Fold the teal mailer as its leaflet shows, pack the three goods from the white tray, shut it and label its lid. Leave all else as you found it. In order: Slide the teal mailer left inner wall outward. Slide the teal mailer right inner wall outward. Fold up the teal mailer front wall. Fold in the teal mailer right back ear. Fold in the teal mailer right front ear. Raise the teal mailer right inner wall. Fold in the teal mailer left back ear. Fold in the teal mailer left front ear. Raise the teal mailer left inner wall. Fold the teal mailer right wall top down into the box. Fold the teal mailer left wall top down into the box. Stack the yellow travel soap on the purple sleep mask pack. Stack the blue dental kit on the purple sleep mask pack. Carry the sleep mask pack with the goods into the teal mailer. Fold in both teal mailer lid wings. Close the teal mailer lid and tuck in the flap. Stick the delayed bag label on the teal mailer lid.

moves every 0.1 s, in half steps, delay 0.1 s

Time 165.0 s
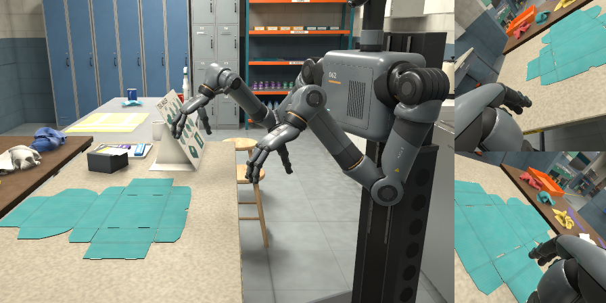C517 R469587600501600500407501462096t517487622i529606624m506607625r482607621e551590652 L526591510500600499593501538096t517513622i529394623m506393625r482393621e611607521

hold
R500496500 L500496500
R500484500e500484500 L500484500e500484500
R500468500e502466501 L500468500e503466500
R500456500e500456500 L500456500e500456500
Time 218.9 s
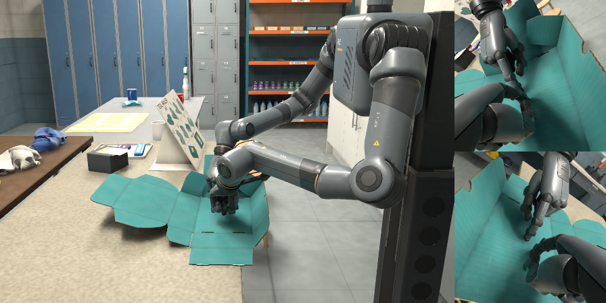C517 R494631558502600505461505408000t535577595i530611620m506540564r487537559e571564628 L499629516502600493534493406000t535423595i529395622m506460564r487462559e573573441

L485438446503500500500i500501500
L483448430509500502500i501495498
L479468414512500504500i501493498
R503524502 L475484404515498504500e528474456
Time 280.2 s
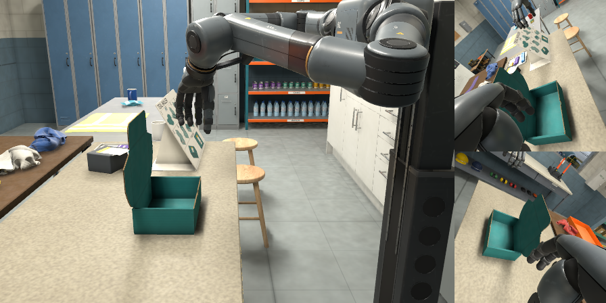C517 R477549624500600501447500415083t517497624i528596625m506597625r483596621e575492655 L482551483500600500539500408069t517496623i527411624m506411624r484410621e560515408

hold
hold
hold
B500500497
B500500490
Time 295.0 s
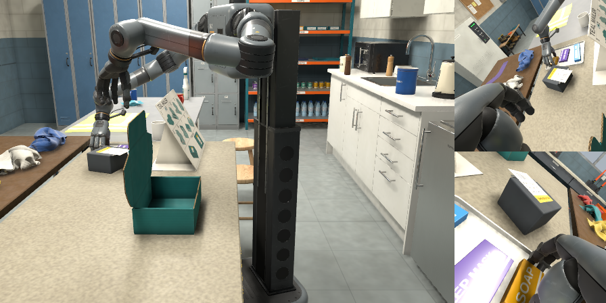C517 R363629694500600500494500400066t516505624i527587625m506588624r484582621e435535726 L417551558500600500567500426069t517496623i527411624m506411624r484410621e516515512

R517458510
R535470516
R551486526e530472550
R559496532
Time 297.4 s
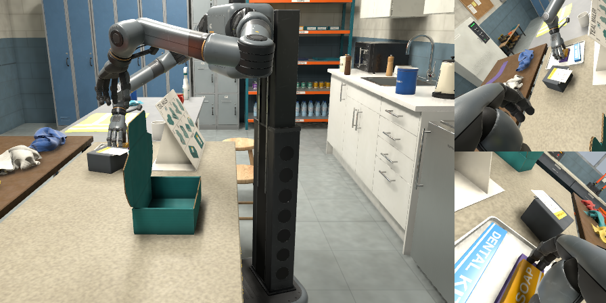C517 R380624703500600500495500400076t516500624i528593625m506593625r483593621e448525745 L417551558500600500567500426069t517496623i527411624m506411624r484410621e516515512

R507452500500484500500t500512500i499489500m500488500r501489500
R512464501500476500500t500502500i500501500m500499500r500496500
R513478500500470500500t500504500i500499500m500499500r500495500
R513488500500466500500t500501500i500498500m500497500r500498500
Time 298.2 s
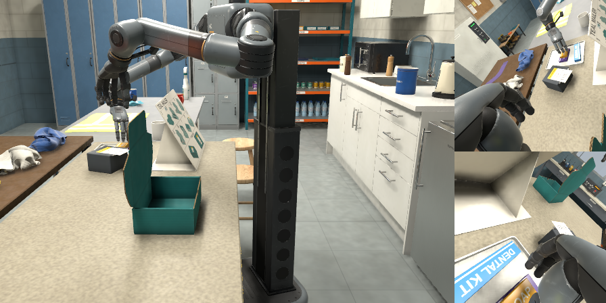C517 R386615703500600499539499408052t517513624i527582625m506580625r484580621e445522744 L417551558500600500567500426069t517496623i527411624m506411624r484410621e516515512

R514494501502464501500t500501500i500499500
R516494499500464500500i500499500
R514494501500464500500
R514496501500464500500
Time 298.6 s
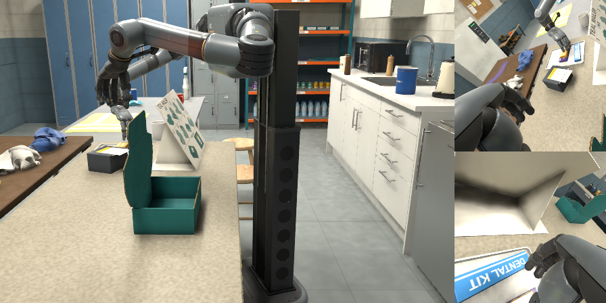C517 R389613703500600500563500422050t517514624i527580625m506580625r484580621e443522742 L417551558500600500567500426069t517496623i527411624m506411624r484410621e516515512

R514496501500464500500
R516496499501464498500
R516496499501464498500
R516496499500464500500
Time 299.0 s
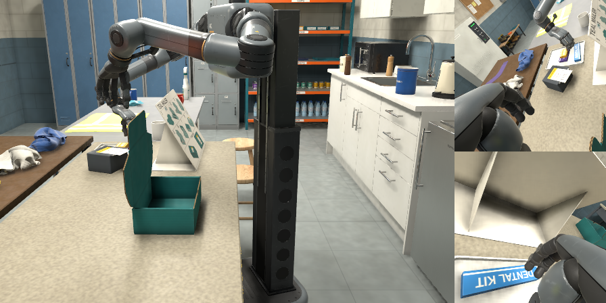C517 R392613703500600500582500443050t517514624i527580625m506580625r484580621e441523741 L417551558500600500567500426069t517496623i527411624m506411624r484410621e516515512

R514494501500464500500
R514494501500464500500
R516496499500466500500
R517496500500466500500
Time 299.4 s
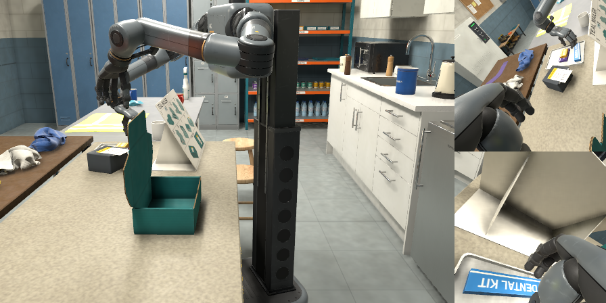C517 R396612703500600500595500467050t517514624i527580625m506580625r484580621e440522740 L417551558500600500567500426069t517496623i527411624m506411624r484410621e516515512

R517494500500464500500
R514494501500464500500
R514496501500464500500e496494499
R516496499500464500500e493490500
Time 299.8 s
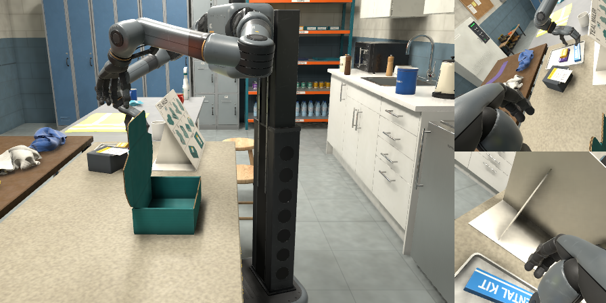C517 R399611703500600500600500491050t517514624i527580625m506580625r484580621e440522740 L417551558500600500567500426069t517496623i527411624m506411624r484410621e516515512

R513496500500472500500
hold
hold
hold
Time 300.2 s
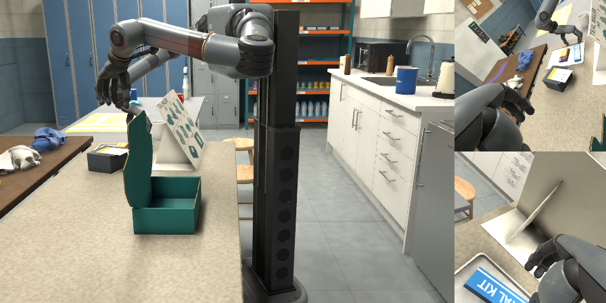C517 R401610703500600500600500508050t517514624i527580625m506580625r484580621e440520740 L417551558500600500567500426069t517496623i527411624m506411624r484410621e516515512

hold
R500530500t500502500i500498500m500498500r500498500
R500558500t500504500m500499500
R500562500t500501500m500499500
R499552502
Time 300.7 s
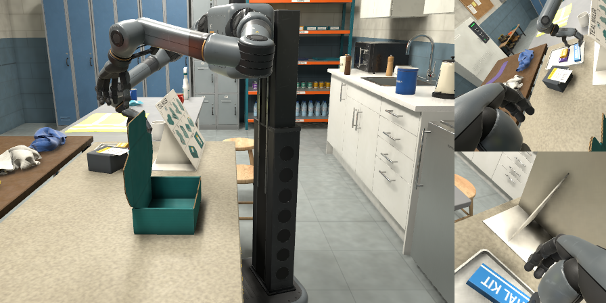C517 R401618703500600500600500507046t517516624i526579625m506579625r485579621e439526737 L417551558500600500567500426069t517496623i527411624m506411624r484410621e516515512

R500542500t500499500
R498532499
R494524498
R490518497
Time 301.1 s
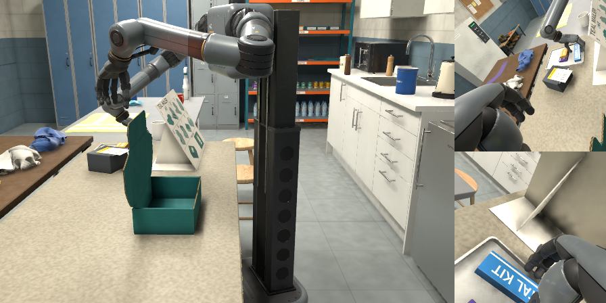C517 R400627703500600500600500507046t517515624i526578625m506579625r485579621e438531733 L417551558500600500567500426069t517496623i527411624m506411624r484410621e516515512

R493510500
R497504500
hold
Rt500503500i500496500m500497500r500497500
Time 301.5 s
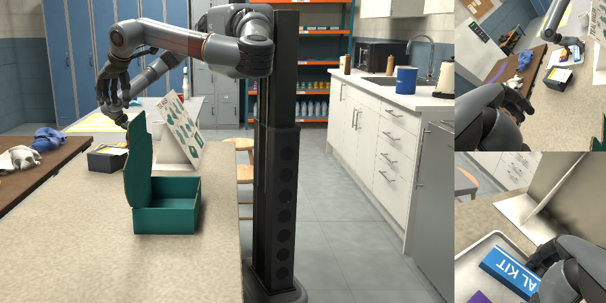C517 R399629703500600500600500507046t517516624i526578625m506579625r485579621e438532732 L417551558500600500567500426069t517496623i527411624m506411624r484410621e516515512

Rt500505500i499494500m500495500r500495500
Ri499494500m500495500r500495500
Rt500504500i499493500m500495500r500494500
Rt500504500i499493500m500495500r501494500
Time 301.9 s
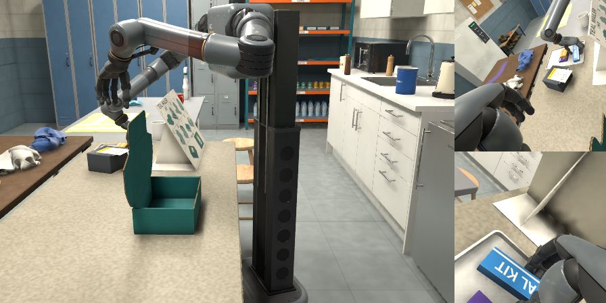C517 R399629703500600500600500507037t517520624i526573625m506574625r485574621e438532732 L417551558500600500567500426069t517496623i527411624m506411624r484410621e516515512

Rt500504500i499493500m500495500r501494500
Rt500499500i500498499m500495500r500499500
R500500500t500503500i500496499m500499500r500498499
Rt500508499i500495499
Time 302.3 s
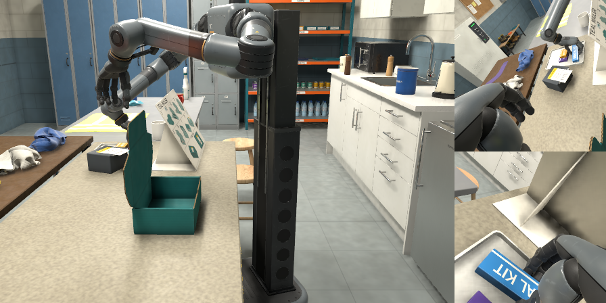C517 R399629703500600500600500507034t517519624i525569625m506569625r485569622e438532732 L417551558500600500567500426069t517496623i527411624m506411624r484410621e516515512

Rt501513498i499493499m500499499
Rt501514497i499492498m500498499
hold
hold
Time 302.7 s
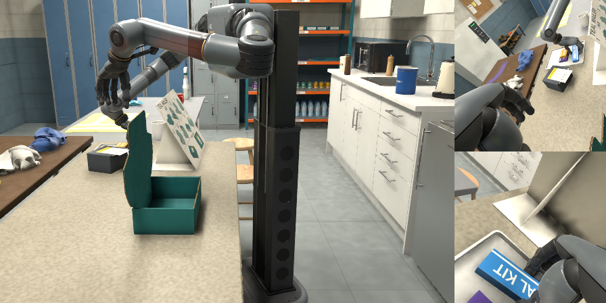C517 R399629703500600500600500507032t517520624i525568625m506569625r485569621e438532732 L417551558500600500567500426069t517496623i527411624m506411624r484410621e516515512

R500474500t501512498
R497450500
R492448501
R482458501500504500500
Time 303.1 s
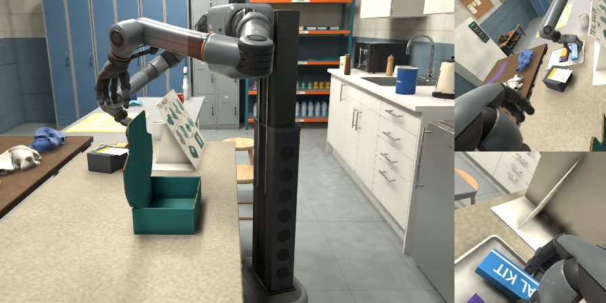C517 R398622703500600500600500507032t517520624i525568625m506569625r485569621e438527735 L417551558500600500567500426069t517496623i527411624m506411624r484410621e516515512

R458472503501510498500
R438488503501514498500
R435502503500514500500
R443508502500514500500
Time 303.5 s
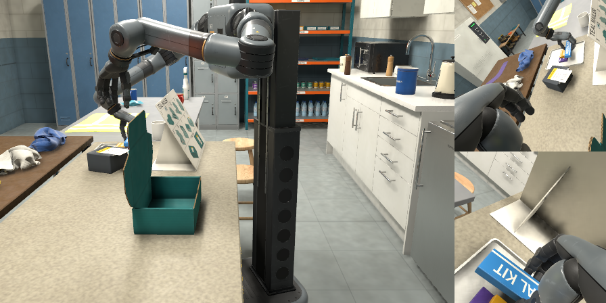C517 R388617704500600500600500499032t517520624i525568625m506569625r485569621e433528729 L417551558500600500567500426069t517496623i527411624m506411624r484410621e516515512

R466514502
R484518501
R497512500500500503500
hold
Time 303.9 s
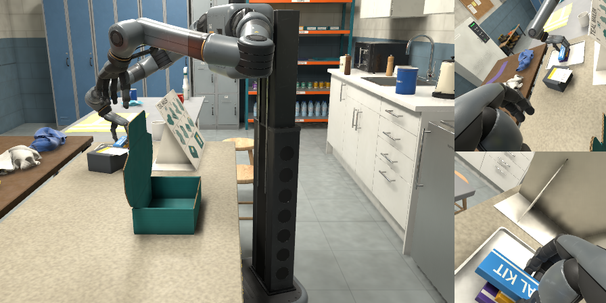C517 R382620704501600500600499494032t517520624i525568625m506569625r485569621e430531722 L417551558500600500567500426069t517496623i527411624m506411624r484410621e516515512

hold
R500500500
Rt501509499i500494499
Rt500503500i500498500m500499500r500499500
Rt500499500i500501500m500501500r500501500
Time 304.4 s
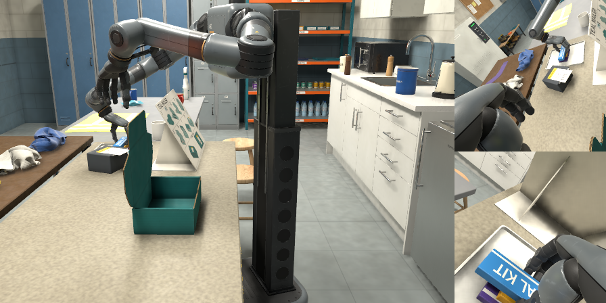C517 R382620704500600500600500494033t517519624i525569625m506570625r485569621e430531723 L417551558500600500567500426069t517496623i527411624m506411624r484410621e516515512

Rt500499500i500501500m500502500r500502500
Rt500498500i500502500m500502500r500503500
Rt500498500i500502500m500503500r500503500
Rt500495500i501507500m500506500r499506500
R500500500t500491500i501512500m500511500r499510500
Rt500487500i502516500m500514500r499513500
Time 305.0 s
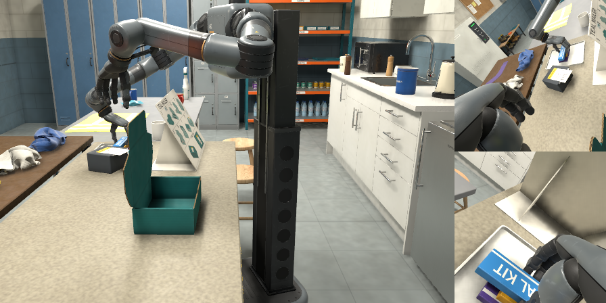C517 R382621704500600500600500494043t517515624i526574625m506575625r485575621e430531723 L417551558500600500567500426069t517496623i527411624m506411624r484410621e516515512

Rt500489499i501513499m500513499r499513500
Rt500494499
Rm500504500
R500502500t500498500i500502500m500502500r500503500
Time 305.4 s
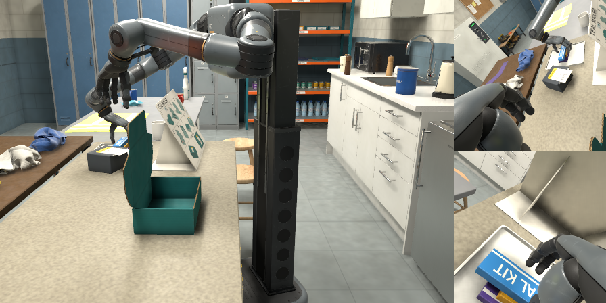C517 R382621704500600500600500494069t517504623i527589625m506589624r484589621e430531723 L417551558500600500567500426069t517496623i527411624m506411624r484410621e516515512

R494510498i500502500m500502500
R490520497m500501500
R493524500
R497524500
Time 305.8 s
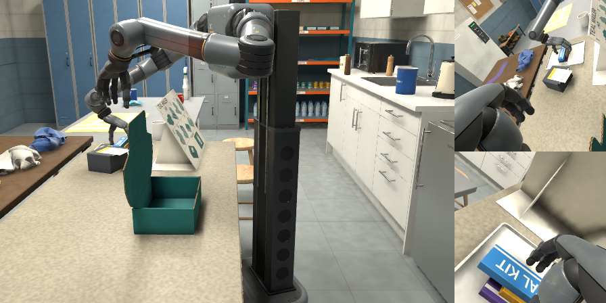C517 R381624704500600500600500494073t516502623i528591625m506591624r483591621e429533718 L417551558500600500567500426069t517496623i527411624m506411624r484410621e516515512

R500524500
R500522500
R500514500
hold
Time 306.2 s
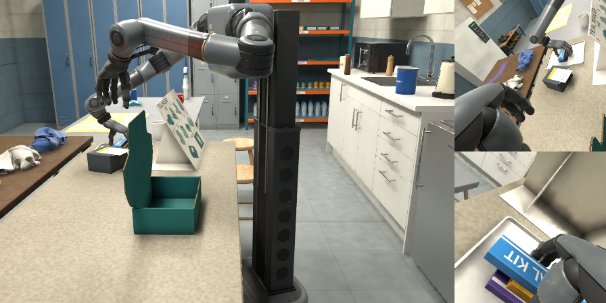C517 R380629704500600500600500494073t516502623i528591625m506591624r483591621e429535714 L417551558500600500567500426069t517496623i527411624m506411624r484410621e516515512

hold
Rt500504500i500497500m500497500r500498500
Rt500506500i499495500m500495500r500496500
Ri499495500m500495500r500496500
Rt500505500i499495500m500495500r500495500
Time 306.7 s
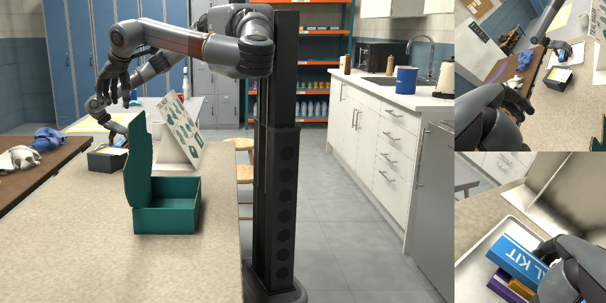C517 R380629704500600500600500494065t516506623i527587625m506588624r484589621e429535714 L417551558500600500567500426069t517496623i527411624m506411624r484410621e516515512

Rt500505500i500495500m500495500r500495500
Rt500505500i500495500m500495500r500495500
Rt500504500i500495500m500495500r500495500
Rt500504500i500495500m500495500r500495500
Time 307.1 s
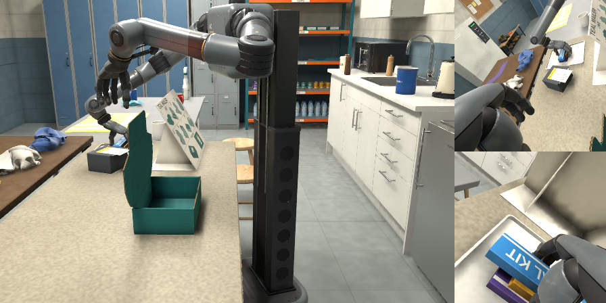C517 R380629704500600500600500494054t517511623i527582625m506582624r484583621e429535714 L417551558500600500567500426069t517496623i527411624m506411624r484410621e516515512

Rt500502500i500499500m500501500r501494500
Rt501507500i500498500m500501500
Rt501511500i500496500m500499500r500499500
Rt501512499r500499499
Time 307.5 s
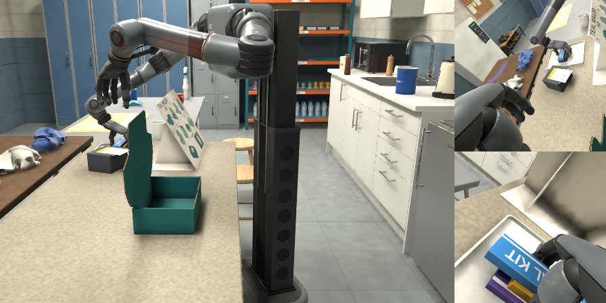C517 R380629704500600500600500494053t517511624i527581625m506582625r485579621e429535714 L417551558500600500567500426069t517496623i527411624m506411624r484410621e516515512

Rt500512499i500494500m500496500
hold
Ri500493499
Rm500497499
hold
R500496500
R500480497500502500500
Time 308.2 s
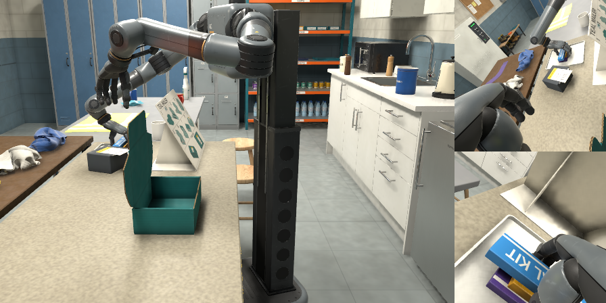C517 R380629704500600500600500494051t517513624i527580625m506581624r484580621e429535714 L417551558500600500567500426069t517496623i527411624m506411624r484410621e516515512

R501460496500506500500e499476532
R498444489500512500500
R497436480500518500500
R499432472500524500500
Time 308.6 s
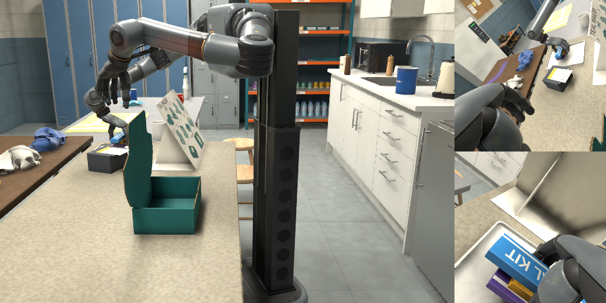C517 R380618701499600500599501486051t517513624i527580625m506581624r484580621e429529722 L417551558500600500567500426069t517496623i527411624m506411624r484410621e516515512

R498428466498530499500
R496424462498534499500
R494422458501536498500
R495422456501536498500
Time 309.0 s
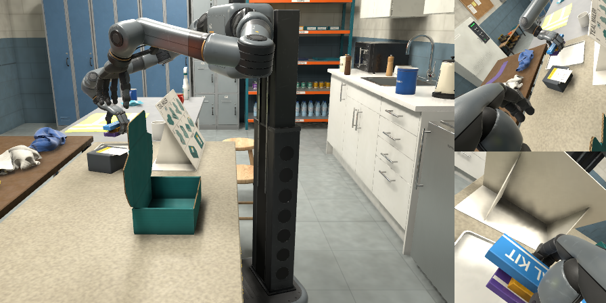C517 R379601693500600501592500462051t517513624i527580625m506581624r484580621e431523729 L417551558500600500567500426069t517496623i527411624m506411624r484410621e516515512

R495422456498536499500e505468524
R496426459498538499500e505468524
R496432459500538500500e507474520
R495438456500538500500e507476518
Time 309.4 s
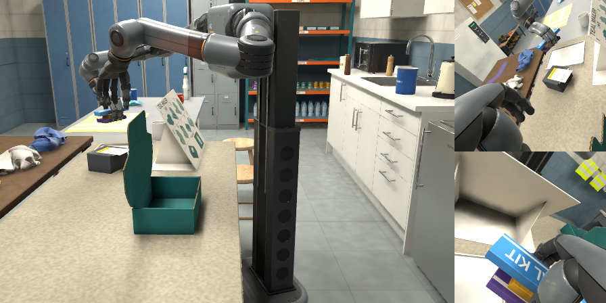C517 R378587684500600500580500440051t517513624i527580625m506581624r484580621e431518733 L417551558500600500567500426069t517496623i527411624m506411624r484410621e516515512

R495444456498536499500
R495448456498536499500
R497452458500538500500
R497456458499538502500
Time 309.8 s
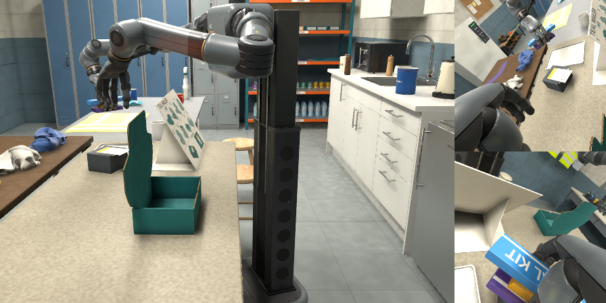C517 R376573673500600500556500417051t517513624i527580625m506581624r484580621e433513737 L417551558500600500567500426069t517496623i527411624m506411624r484410621e516515512

R496458459499536502500
R494458458500536500500
R495456456500538500500
R495458456498538499500
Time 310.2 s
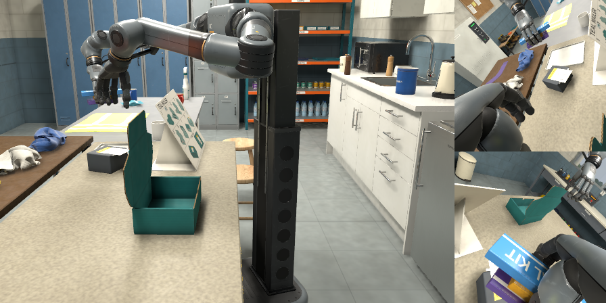C517 R375565665500600501534501406051t517513624i527580625m506581624r484580621e434510738 L417551558500600500567500426069t517496623i527411624m506411624r484410621e516515512

R495458456498538499500
R495456456500538500500e501476506
R497456458499536502500
R497458458499536502500
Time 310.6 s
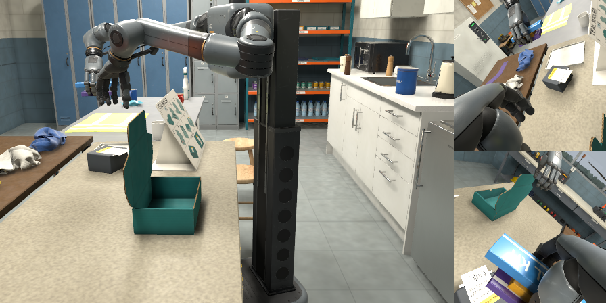C517 R374554654500600500503500400051t517513624i527580625m506581624r484580621e434505740 L417551558500600500567500426069t517496623i527411624m506411624r484410621e516515512

R496460459500534500500
R496474475500522500500
hold
hold
